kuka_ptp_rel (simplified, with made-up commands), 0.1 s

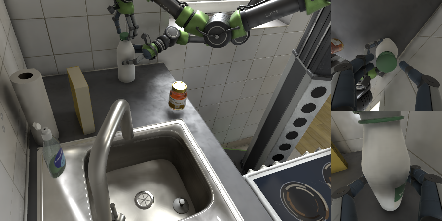R joints -16 17 78 58 -39 40, 750 17 1105, 93 14 -34, 15 -99 2, 65, tips 0 -40 145, 12 41 146, -12 43 146. L joints -15 49 68 15 -80 158, 749 17 1223, 0 1 -100, 78 -63 0, 55, tips 0 37 145, 12 -35 147, -12 -36 147. Torso joints 801. Camera 567 1010 1675, -2 -75 -66, -100 -4 8

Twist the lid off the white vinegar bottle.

R: GRIP(49.8)
L: PTP_REL {A1 0.73, A2 2.05, A3 -4.03, A4 5.23, A5 -3.72, A6 -10.31}
L: GRIP(56.9)
L: SET_middle({middle_x 0.0, middle_y 1.3, middle_z 0.0})
